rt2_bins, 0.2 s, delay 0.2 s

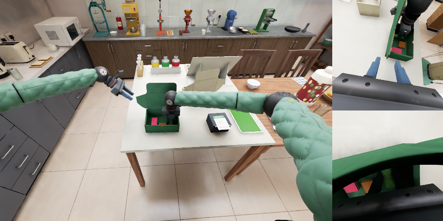R 755 -57 23, 0 0 -100, -1 -100 0, 29. L 826 197 195, -3 -68 -74, -100 0 4, 40. Base. Head -2 45. Camera 148 -1 744, 70 -3 -71, -4 -100 0

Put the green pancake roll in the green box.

0 128 128 127 128 128 128 160 128 128 128 128 128 128 161 128 128 128 128 128
